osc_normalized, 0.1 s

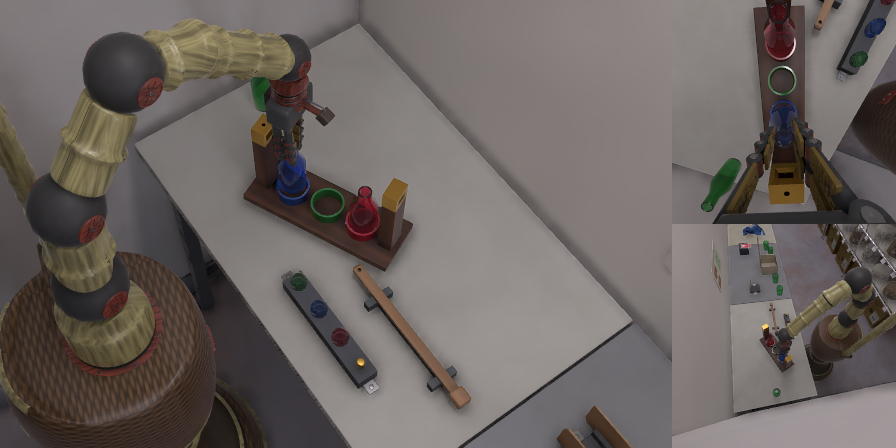R 458 250 186, -1 -1 -100, -76 -65 1, 26. Base. Camera 178 -769 1756, 17 46 -87, 95 -33 1

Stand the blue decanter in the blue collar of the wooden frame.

[0.003, -0.001, -0.035, 0.000, 0.000, 0.000, 0.72, 0.000, 0.000, 0.000]
